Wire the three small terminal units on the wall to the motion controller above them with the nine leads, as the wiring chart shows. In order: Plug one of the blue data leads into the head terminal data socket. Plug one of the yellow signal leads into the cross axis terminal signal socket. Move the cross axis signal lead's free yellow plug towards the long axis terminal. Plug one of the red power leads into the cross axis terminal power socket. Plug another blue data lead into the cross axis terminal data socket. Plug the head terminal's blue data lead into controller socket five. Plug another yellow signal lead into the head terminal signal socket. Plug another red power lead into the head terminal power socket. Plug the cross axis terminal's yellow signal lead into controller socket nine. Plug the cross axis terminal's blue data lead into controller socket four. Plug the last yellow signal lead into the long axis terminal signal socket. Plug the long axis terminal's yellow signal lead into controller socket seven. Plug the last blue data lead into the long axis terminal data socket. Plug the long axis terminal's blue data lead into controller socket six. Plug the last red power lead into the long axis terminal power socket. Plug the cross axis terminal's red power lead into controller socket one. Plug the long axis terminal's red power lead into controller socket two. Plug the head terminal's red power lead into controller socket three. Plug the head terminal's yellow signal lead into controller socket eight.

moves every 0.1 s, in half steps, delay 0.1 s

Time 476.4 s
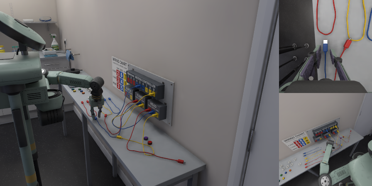C520 R427663581488597523590500545028e345599580

hold
R500502500
hold
hold
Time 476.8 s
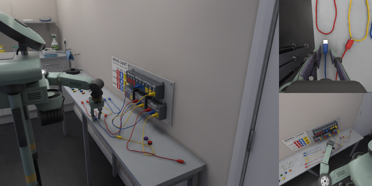C520 R427665581488597523590500544028e345599581

hold
R500502500500502500472
hold
hold
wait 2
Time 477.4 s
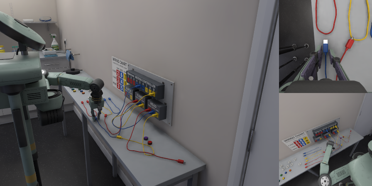C520 R427665581488597523590501544017e345600581

hold
hold
hold
hold
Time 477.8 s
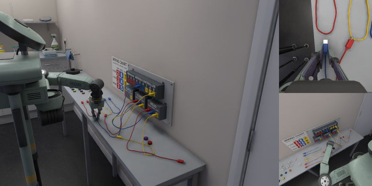C520 R427665581488597523590500544014e345600581

hold
R500482500
R501460498500502500500
R507426492500514500500
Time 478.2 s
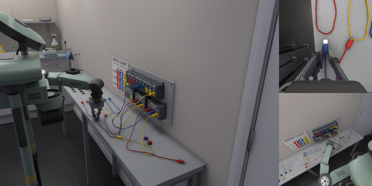C520 R427664581489597523590500544014e345599580

R514400483502532501500
R523384472502552501500
R529380464502570501500
R540380461506578501500
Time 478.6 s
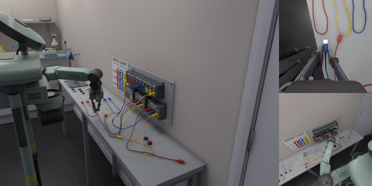C520 R429645578494596526597500524014e345592578

R549382461509580500500
R561384465513580498500
R569386470512578495500
R577390477512576495500
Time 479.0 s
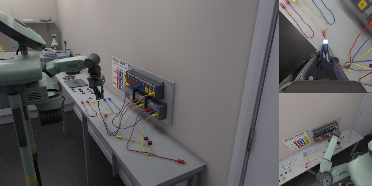C520 R439620570510595531595500469014e351588579

R584402485507574495500
R596436513498572503500e583500524
R603478542489564512500e579492514
R598514557488544514500e572492511
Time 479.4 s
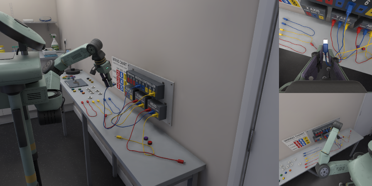C520 R456601567526593525567501426014e366586584

R585528557492524509500e566500509
R572526547
R560518536502504501500
R544510527
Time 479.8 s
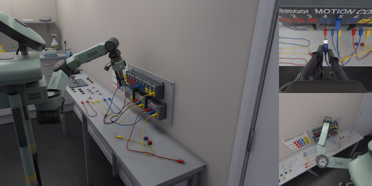C520 R473605578522597512549500413014e380586586

R529504518
hold
R505500503
hold
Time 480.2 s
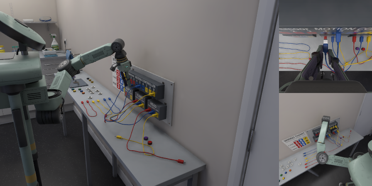C520 R480606582522597513549500413014e386586586

hold
hold
R509504505
R515506511497498501500
R518504512
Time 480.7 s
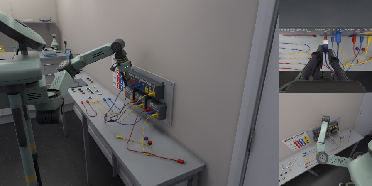C520 R481606582523596513549500413014e386586586

R517500510
R514498508
R510500506
R507502504501500498500
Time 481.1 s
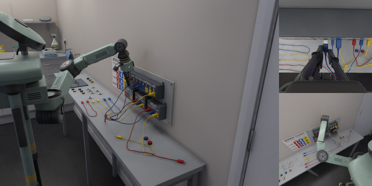C520 R484606585522597512550500413014e389586586

R507502504
hold
hold
hold
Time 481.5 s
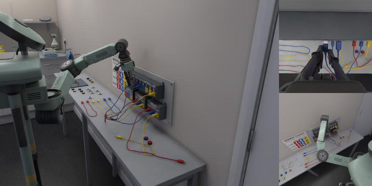C520 R485606585522597512550500413014e390586586

hold
R510502506501500498500
R517502510502500497500
R519502511
